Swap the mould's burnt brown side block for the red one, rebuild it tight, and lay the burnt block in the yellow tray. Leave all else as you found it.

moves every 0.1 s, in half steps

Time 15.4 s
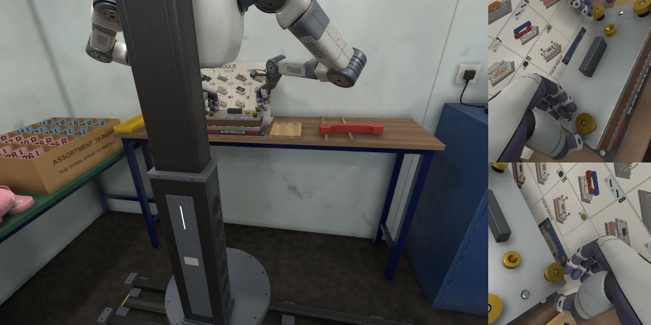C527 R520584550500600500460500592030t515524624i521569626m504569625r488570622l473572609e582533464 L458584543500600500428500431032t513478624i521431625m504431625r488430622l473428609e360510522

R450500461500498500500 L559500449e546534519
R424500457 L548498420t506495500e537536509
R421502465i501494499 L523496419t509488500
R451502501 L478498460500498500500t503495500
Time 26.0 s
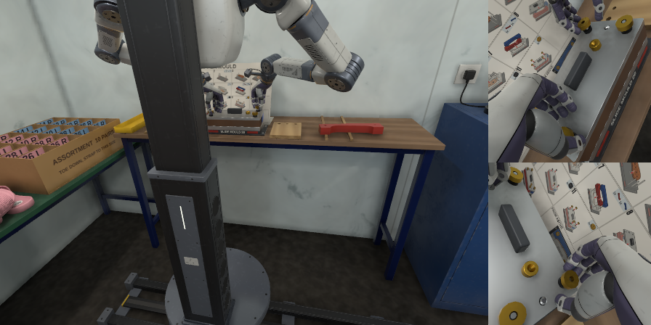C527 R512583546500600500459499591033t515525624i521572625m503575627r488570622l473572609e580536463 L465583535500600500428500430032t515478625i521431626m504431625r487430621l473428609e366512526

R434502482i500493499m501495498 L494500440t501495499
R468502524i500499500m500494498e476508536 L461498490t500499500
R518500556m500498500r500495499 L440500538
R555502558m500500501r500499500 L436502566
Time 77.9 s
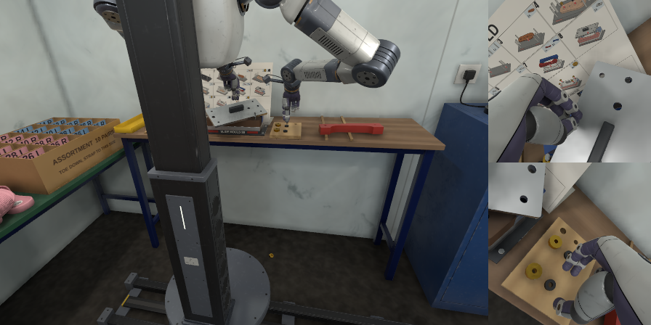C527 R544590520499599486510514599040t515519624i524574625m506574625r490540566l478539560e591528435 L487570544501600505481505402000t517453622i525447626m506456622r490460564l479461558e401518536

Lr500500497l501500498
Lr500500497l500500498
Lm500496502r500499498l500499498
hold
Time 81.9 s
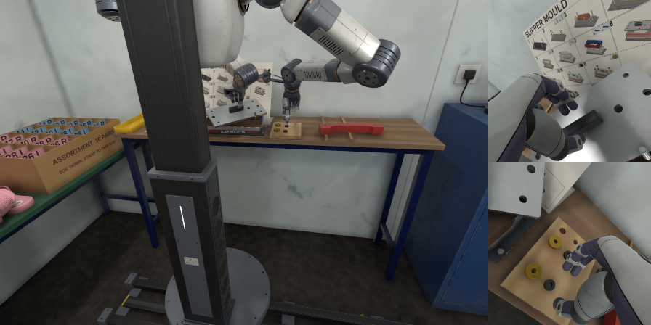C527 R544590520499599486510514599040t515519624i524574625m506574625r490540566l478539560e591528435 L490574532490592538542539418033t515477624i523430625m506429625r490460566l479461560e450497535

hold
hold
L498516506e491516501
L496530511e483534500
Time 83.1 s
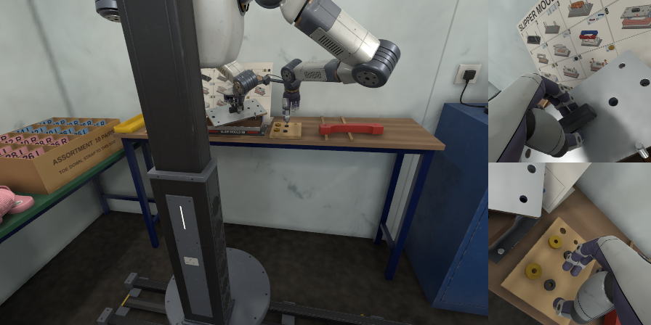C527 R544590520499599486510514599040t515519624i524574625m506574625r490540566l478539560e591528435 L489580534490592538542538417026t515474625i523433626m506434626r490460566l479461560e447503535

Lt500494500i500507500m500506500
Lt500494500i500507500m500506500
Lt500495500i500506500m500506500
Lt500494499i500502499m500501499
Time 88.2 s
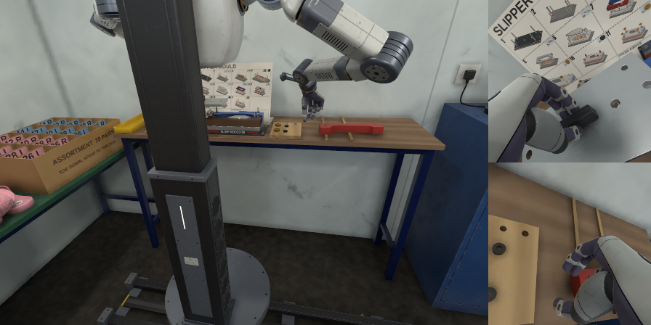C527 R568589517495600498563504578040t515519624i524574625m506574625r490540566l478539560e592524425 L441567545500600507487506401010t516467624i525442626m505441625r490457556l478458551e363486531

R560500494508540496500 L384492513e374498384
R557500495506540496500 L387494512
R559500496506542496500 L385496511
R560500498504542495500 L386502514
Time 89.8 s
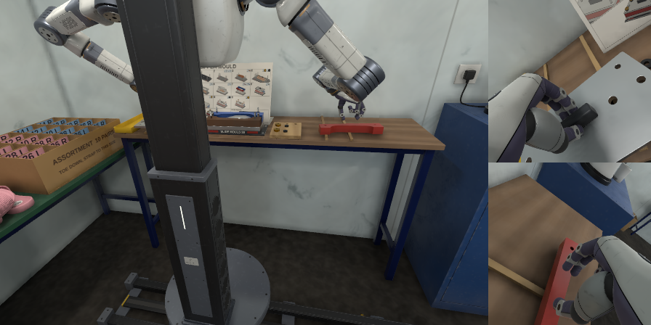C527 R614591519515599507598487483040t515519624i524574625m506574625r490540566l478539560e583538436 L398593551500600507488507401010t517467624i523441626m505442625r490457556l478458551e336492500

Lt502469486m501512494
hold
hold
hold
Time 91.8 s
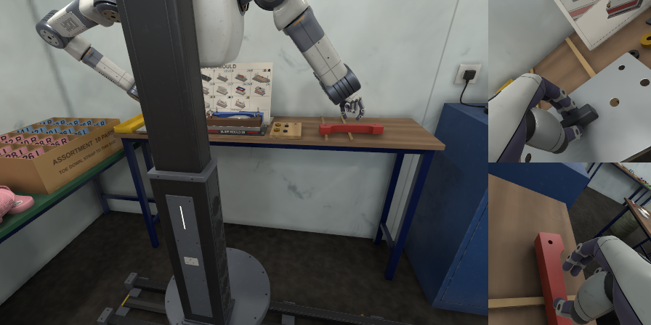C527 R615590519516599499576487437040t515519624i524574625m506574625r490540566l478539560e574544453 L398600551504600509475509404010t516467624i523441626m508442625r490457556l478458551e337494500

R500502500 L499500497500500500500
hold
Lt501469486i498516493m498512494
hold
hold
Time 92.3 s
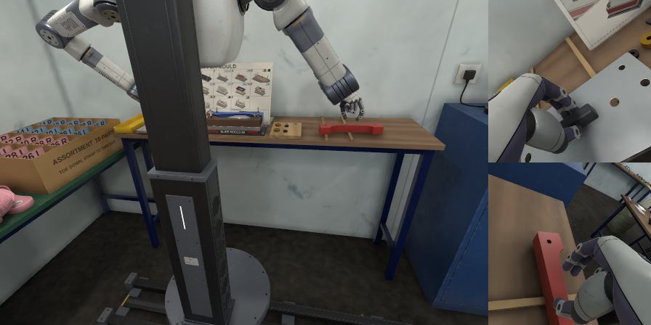C527 R615591519516599499575487435040t515519624i524574625m506574625r490540566l478539560e574544454 L398600550504600509475510404010t516466624i524441626m507442625r490457556l478458551e337494500

L500494500
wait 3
L501494498
hold
hold
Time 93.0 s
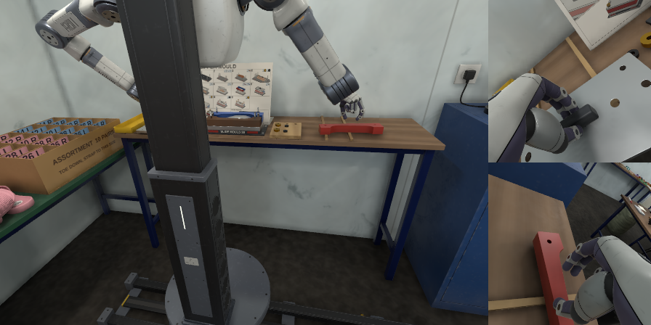C527 R615591519516599499575487435040t515519624i524574625m506574625r490540566l478539560e574544454 L398599550504600509475509404010t516467624i524441626m507442625r490457556l478458551e336494499

hold
Lt502471487
L500500500t500485495i498508497m499506497
Lt500501500i500499500m500499500
Lt500502500i500497500m500497500
Lt500504500i500496500m500496500
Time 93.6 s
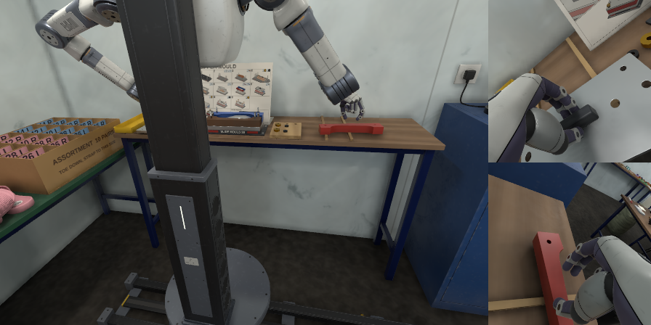C527 R615591519516599499575487435040t515519624i524574625m506574625r490540566l478539560e574544454 L398599550504600509475510404015t516469625i524439626m507439625r490457556l478458551e337494500

Lt500506500i500493500m500493500r500501502l500501501
Li500495500r500501503l500501503
Lt500502500m499497500r500502507
Lt499499500r500500505l501501505
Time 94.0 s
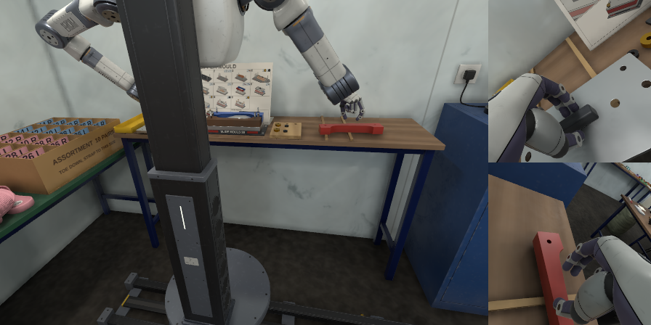C527 R615591519516599499575487435040t515519624i524574625m506574625r490540566l478539560e574544454 L398599550504600509475509404026t516474625i524434626m507433626r490459561l478460554e337494500

R500498500500504500500 L500488500t499505500i500494500m500494500r500501503
R502496501500514500500 L502468501m500494500r500500502l500500503
R502494501500522500500 L507446498502500501500t500504500r500500502l500500502
R501492503500528500500e471512538 L517432495r500500502
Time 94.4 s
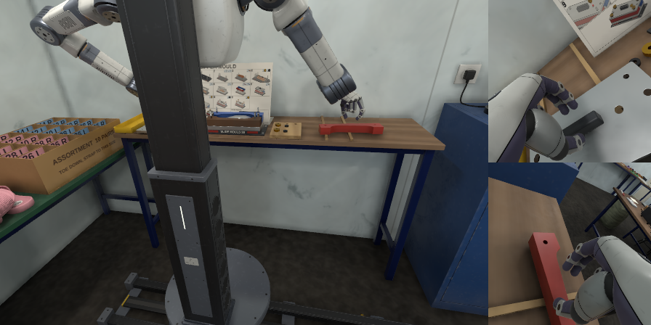C527 R615590519516599498568487428040t515519624i524574625m506574625r490540566l478539560e573544457 L398592550504599509475510404036t515478625i524428626m506428626r490459564l478460558e335491497

R501492503500530500500e426534556 L526424492502500501500r500500502
R499494502500536500500e403538573 L548424490l500500501
R498498499498540499500e409522582 L574432484502500501500
R500498500498542499500e433498580 L594454481
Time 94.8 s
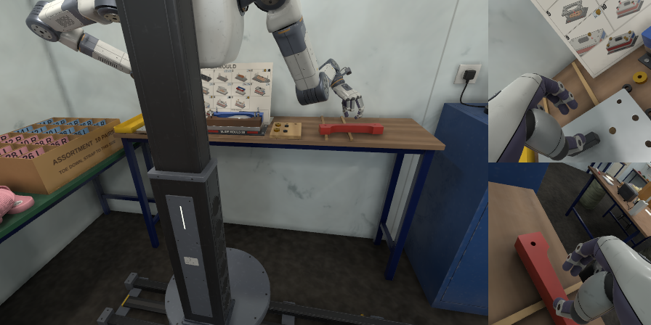C527 R615588519514599494548488413040t515519624i524574625m506574625r490540566l478539560e558550469 L409578548504599511475511404036t515479625i524428626m506427626r490459565l478460559e334488496

R502500501498542499500e451484576 L606474477502500501500l501501501
R502502501498542499500e468474571 L611490475
R499504502499542497500e481468565 L614496473503500499500
R499502502501542498500e493460561 L614500473
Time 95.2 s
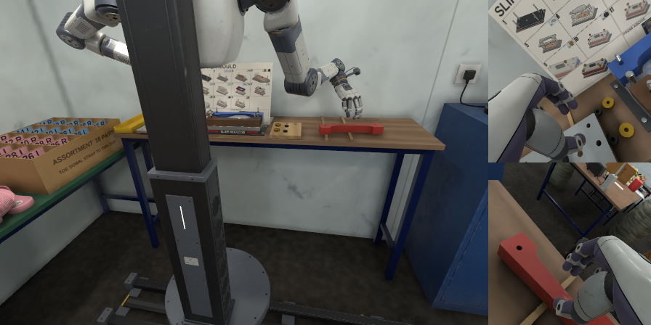C527 R615589519512599490521487403040t515519624i524574625m506574625r490540566l478539560e551545484 L431576543504599512475513404036t515479625i524428626m506427626r490459566l479461560e345496512

R499504502500540500500 L611500475502500501500
R502506501500540500500e515454546 L611500475502500501500e607554579
R503508499498538499500 L611500475e615552570
R502506501500532500500e521462531 L613500475502500501500e619552558
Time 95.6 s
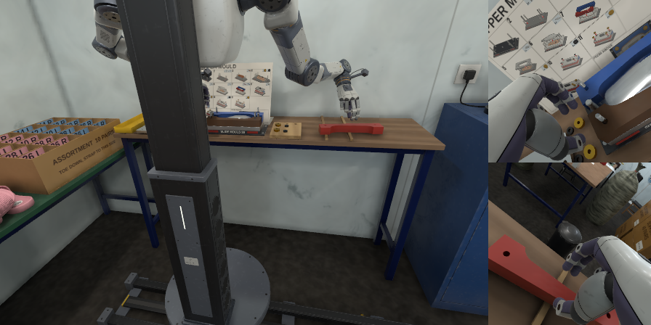C527 R615590519509599486494487401040t515519624i524574625m506574625r490540566l478539560e553537493 L453576538503599513476514404036t515479625i524428626m506427626r490459566l479461560e365507528

R502504501500524500500 L613500475e624552545
L612500473502500501500e624548532
R498500499500504500500 L608504473e620544520
L594526477502500501500e604544506
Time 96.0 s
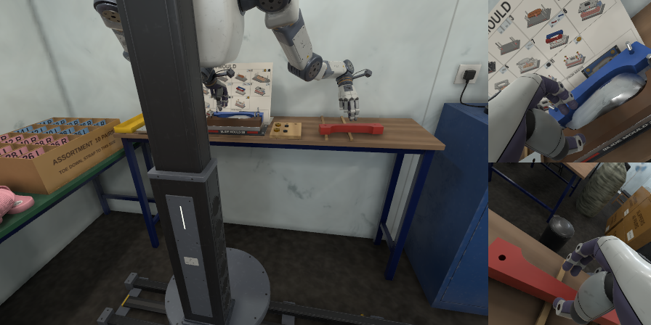C527 R615591519508599486486487402040t515519624i524574625m506574625r490540566l478539560e556532496 L475576533503599514476514404036t515479625i524428626m506427626r490459566l479461560e390516535

L574548482503500499500e583544494
L542558490e547536487
R500500500 L516550497e519526488
L502530501
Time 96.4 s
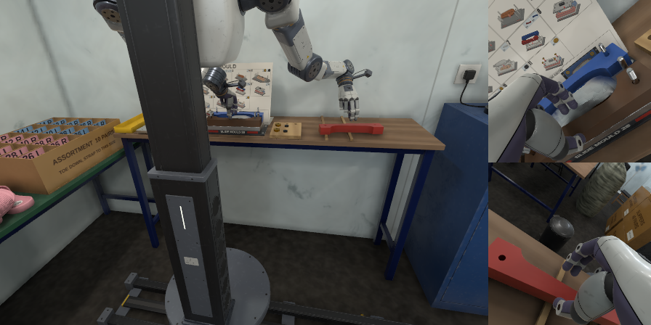C527 R615591519508599486486487402040t515519624i524574625m506574625r490540566l478539560e555533496 L483587531503599515476515404036t515479625i524428626m506427626r490459566l479461560e401524533

hold
hold
hold
R499514497 L500508500
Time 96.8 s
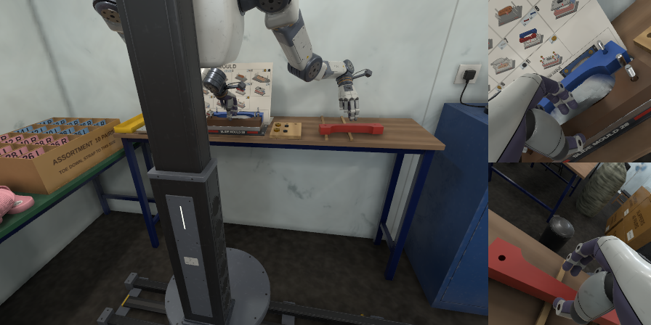C527 R615591519508599486486487402040t515519624i524574625m506574625r490540566l478539560e556533496 L483587531503599515476515404036t515479625i524428626m506427626r490459566l479461560e401524533

R498528495 L500516500
R496540494 L498522499
R499540497 L500520500
R500534500 L500518500
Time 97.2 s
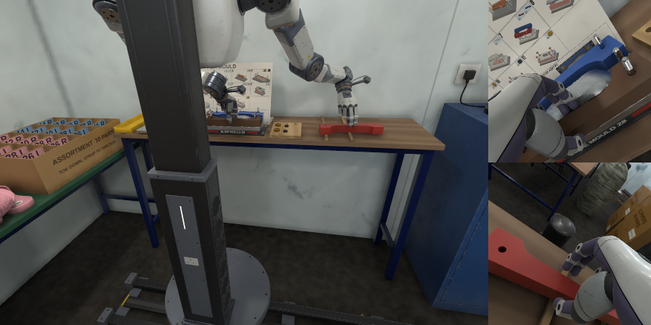C527 R614598518508599486486487402040t515519624i524574625m506574625r490540566l478539560e557532495 L483591531503599515476515404036t515479625i524428626m506427626r490459566l479461560e401526532

R500524500502502501500 L500514500
R498514499
hold
Li499499500
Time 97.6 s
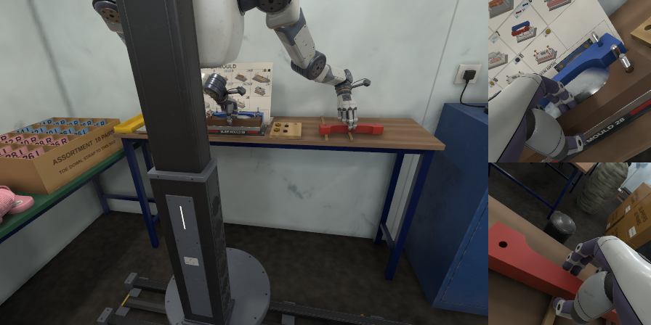C527 R614601518508599486485488402040t515519624i524574625m506574625r490540566l478539560e559531495 L483592531503599515476516404035t515479625i524429625m506427626r490459566l479461560e401527531

Rt500506500i500495500m500494500 L499502502t500493500i500506500m500507500
Rt500512500i500489500m500488500 Lt500487500i500512500m500513500
Rt500512500i500489500m500488500 L500502500t500488500i500512500m500513500
Rt500511500i500489500m500489500 Lt500498499i499501499m500501498l500500499
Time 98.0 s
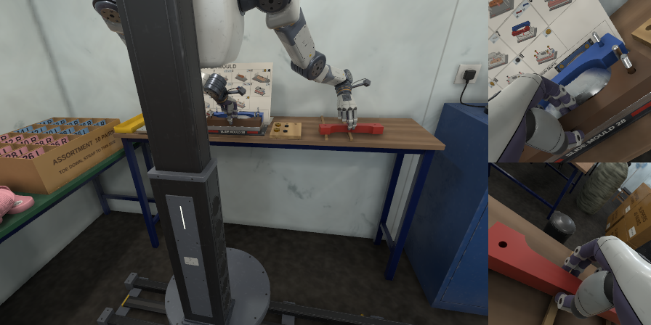C527 R614600518508599486485488402024t515527625i524566626m507566627r490540566l478539560e558531495 L483592531503599515476516404024t515473626i525435627m507434627r490459566l479461560e401527531

Rt501506498i499498499m500497498r500501500l500500499 L499502496500500500500t502485494i498505497m499506495r500500498l500499498
Rt502519493i498493497m499492495r500501498l501500497 Lt503473489i498512495m499512493r500500497l500500497
Rt504531487i498487495m499486492r500500497 Lt503469487i498517494m499517493l501500497
Rt504532486i498485494m499484492r500500497l501500497 Lt503471488r500500497l501500497
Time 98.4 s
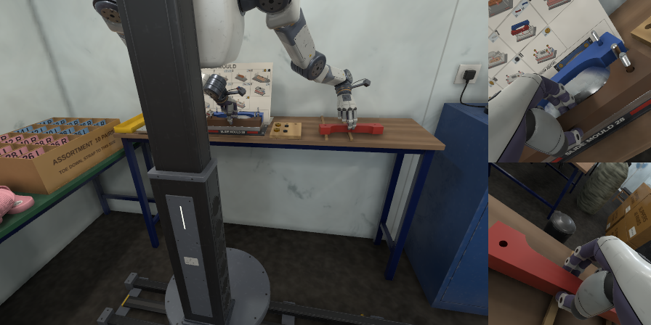C527 R614601518508599486486488402022t515529624i524566625m506566625r490540563l479539557e558531495 L483593531503599515476516404022t515470624i524434625m506433625r490459563l479461557e401527531

R500496500t504532486i498483494m499482492r500500497 L500496500t504470488i497518494m499518493r500500497
R502488501t504532487r500500497l500500498 L500486500l500500498
R502476501r500500497l500500498 L500472500r500500497l500500498e503486510
R500466500r500500497l500501498 L500460500e502480511
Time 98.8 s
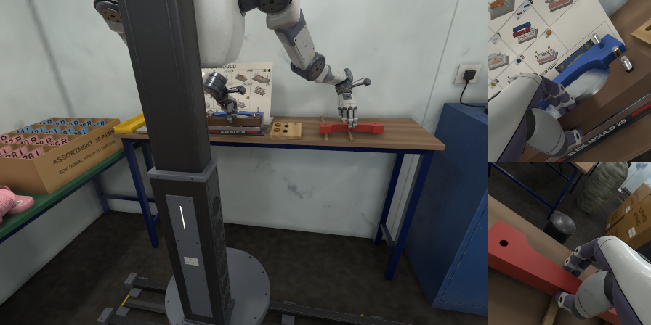C527 R615599519507599486486488402022t515528624i523566625m506565625r491540560l479540554e558532495 L483591531503599515476515404022t515471624i523434625m506434626r491460559l479461554e401526532

R499460497 L499454497t504469487i498516495m500516493r500499497l500499498e502480511
R497456497r499501498l500501498 L499448497
R499456497 L499450497
R500460500e483498511 L501454498t503469487r499499499l500499499
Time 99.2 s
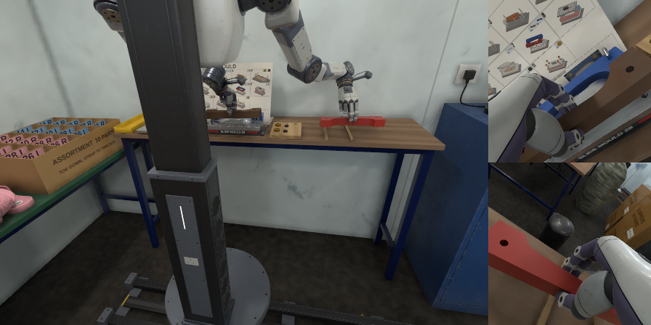C527 R614592518507599487486488402022t515528624i523566625m506565625r490541558l478541552e555534495 L483582531503599515476515404022t515471624i523434625m507434626r491459557l479460552e401523534

R500464500m499483493r500501499l500501498e481492518 L501458498
R497464501e478490520 L500456500
R498462499e481492518 L501456498
R499466497t503533486r500501499e484492515 L501458496
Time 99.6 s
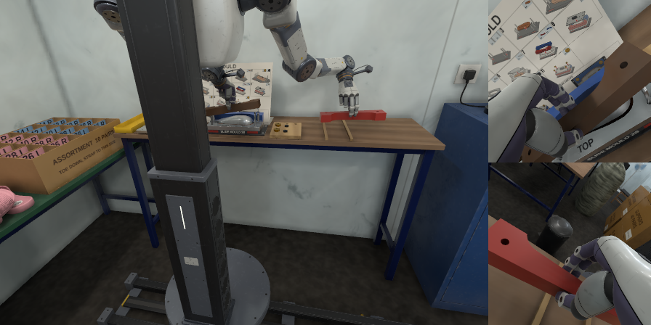C527 R614586519507599487486488402022t515528624i523566625m506565626r490542557l478542551e551533498 L482575531503599515476515404022t514471624i523435625m507434626r490458557l478459552e400520535

R501470496e486492514 L504462495
R501480498e492494510 L506470496
Re496496505
hold
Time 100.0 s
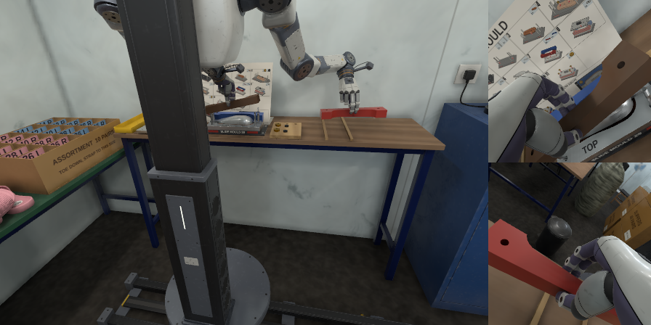C527 R614583519508599487485488402021t515528624i523566625m506565626r490542556l478542551e549532500 L482572531503599515476515404022t513471624i523435625m507434626r490458557l478459551e400518536

hold
hold
hold
hold
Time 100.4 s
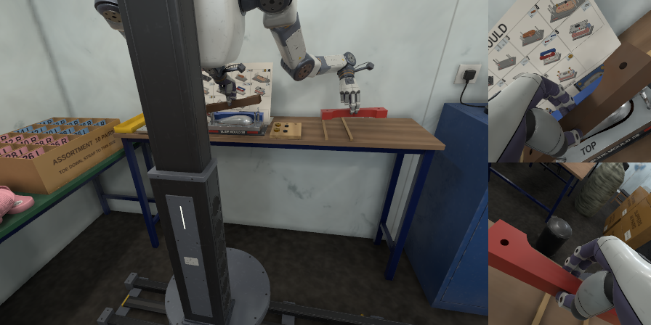C527 R615583518507599487485488402021t515528624i523566625m506565626r490542556l478542551e549532500 L483571531503599515476515404022t514471624i523435625m507434626r490458557l478459552e401518536

R495492496 L496498499
R495492496 L496498499
hold
hold
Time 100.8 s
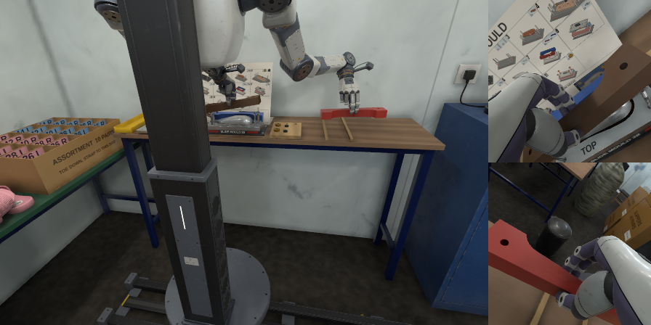C527 R614583518507599486485488402021t515528624i523566625m506565626r490542556l478542551e549532500 L483572531503599515476515404022t514471624i523435625m507434626r490458557l478459551e401518536

R490490498498492499500t502533487m500483492r500501500 L478494503502496501500t505468487r500499499l500499499
R481488499498484499500 L453494506501492503500e465492498
R468486499500474500500 L425496513501488503500e440486495
R460484498500468500500 L406496519501484503500e424480492
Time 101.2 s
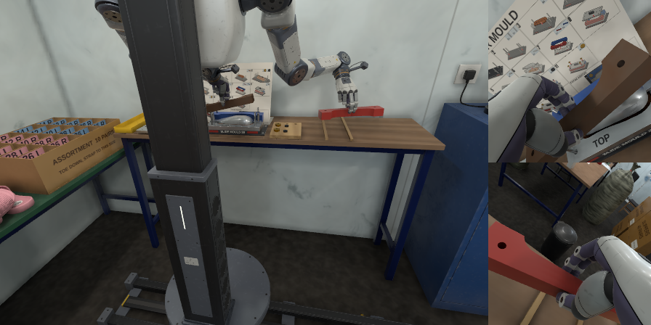C527 R611582518509599487498487401022t514528624i523565625m507565626r490543556l478542551e543536499 L473572533501599516481516403022t515471624i523434625m507434626r490457556l478458551e394517535

R453482496500462500500 L390496522501482504500e408476484
R453482496500460500500e441552457 L385494524501482504500e402470477
R453482496500458500500e452554444 L382494525502480505500e398466471
R453484496500458500500e462550441 L382494525502480505500e402462464
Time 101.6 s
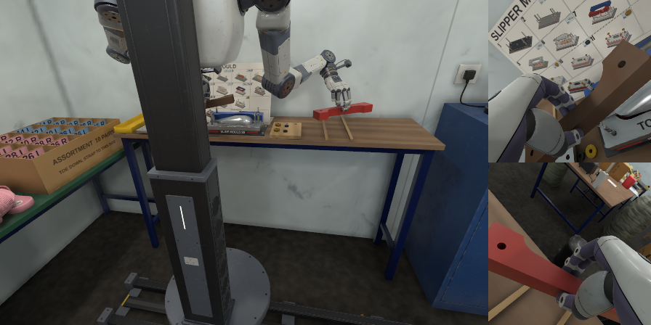C527 R601580518512599490526488404021t514528624i523565625m507565626r490543556l478542551e531546491 L450572539496599516494516401022t515471624i523434625m507434626r490457556l478458551e375512531

R453482496500458500500e464544442 L382494527500480506500e402458458
R453482496500460500500e470538442 L383494528500480506500e407458451
R452482497500460500500e475534440 L383494530500478506500e413456447
R452484497500458500500e483532436 L383494530500478506500e421454443
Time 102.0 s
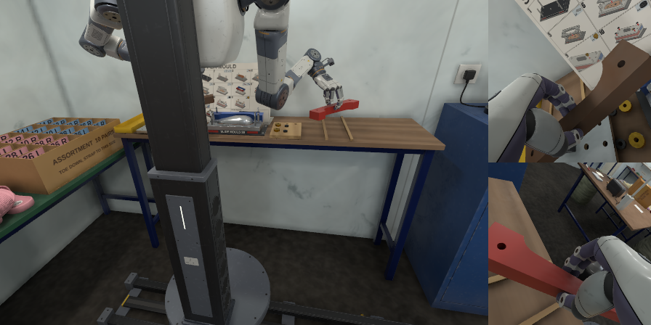C527 R592577518514599494552488415021t514528624i523565625m507565626r490543556l478542551e525554479 L427572545490598514507515401022t515471624i523434625m507434626r490457556l478458551e356504522

R455486496498458499500t505533486i498485495e489530436 L384494532500478506500e428454442
R455486496498458499500e493528436 L384494532502478507500e435456440
R455484496500458500500e500524436 L385496535502478507500e443460441
R455484496500458500500e507520434 L389498541500478506500e453466447
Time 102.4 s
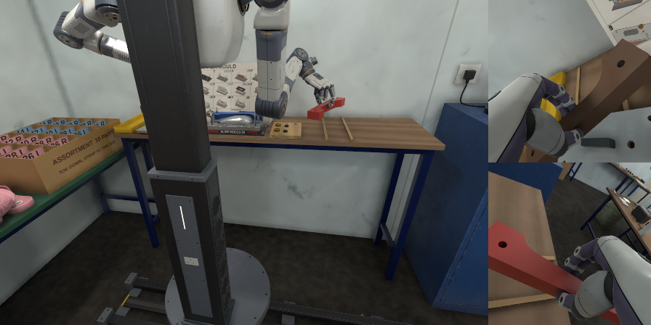C527 R583576518516599498574487434021t515528624i523565625m507565626r490543556l478542551e523560466 L404572552484598512521515403022t515471624i523434625m507434626r490457556l478458551e343495510

R453486496499458502500e508516437 L400506557500476506500e472476466
R455488496499460502500e502514443 L420514575500478506500e494488494
R455488496500458500500e494512447 L453524596501486504500e516502525
R456488499500458500500e494510447 L484532607e533514544
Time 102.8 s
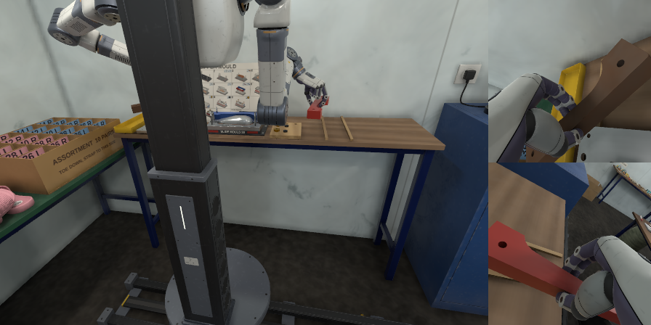C527 R574574517515599503590487458021t515528624i523565625m507565626r490543556l478542551e523563454 L390577568479597509533515407022t515471624i523434625m507434626r490457556l478458551e341492507

R456488497500458500500 L514538609e550524561
R456488497500458500500 L530540605e563530567
R455490494500458500500 L541546593e570536566
R455490496500458500500 L544552578e571538558
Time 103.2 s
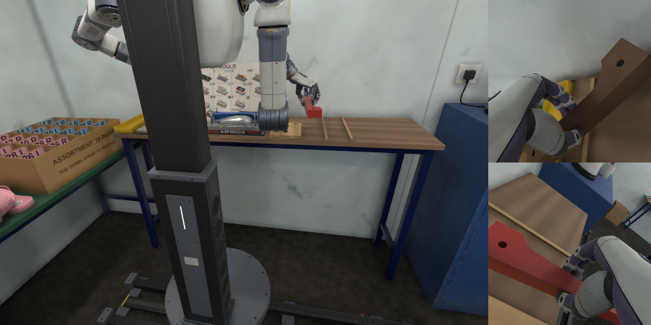C527 R565573517514599506598487486021t515528624i523565625m507565626r490543556l478542551e523564444 L395587588479597509533515407022t515471624i523434625m507434626r490457556l478458551e352498519

R455490496500458500500 L542556543i499516495m498517492e560540541
R455488496500458500500 L536552513e546538525
R455488496500458500500 L525542494e531530513
R455488496500460500500 L515528495e521520508
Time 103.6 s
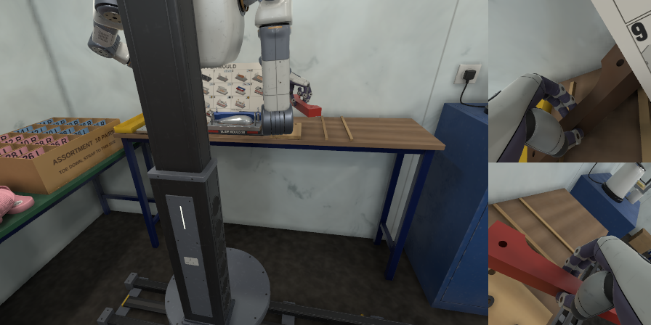C527 R556572518512599509598487515021t515528624i523565625m507565626r490543556l478542551e524564435 L401597592479597509532515407022t515471624i524435625m506434626r490457556l478458551e362505525

R454490498502460501500 L506522496e514516503
R451492501502458501500 L503518497e508512501
R435490504500458500500e544494473 Le504508501
R416490508500458500500e541496487 L499504496i498515495m500516494
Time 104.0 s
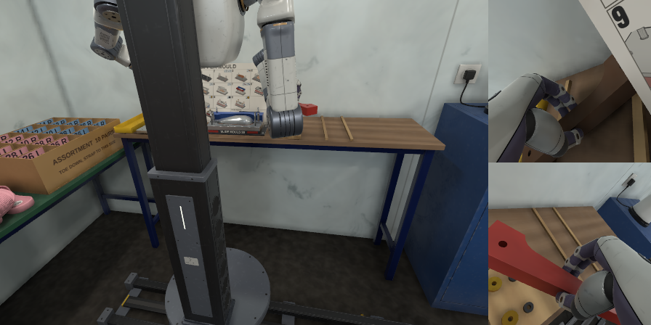C527 R544571518508599512590487542021t515528624i523565625m507565626r490543556l478542551e529563428 L401600592479597509533516407022t515471624i524434626m506434625r490457556l478458551e364508526

R403492514500458500500e522498499
R400494519499458502500e498504506
R399492521500458500500e500504513
R399492521500458500500e521502529
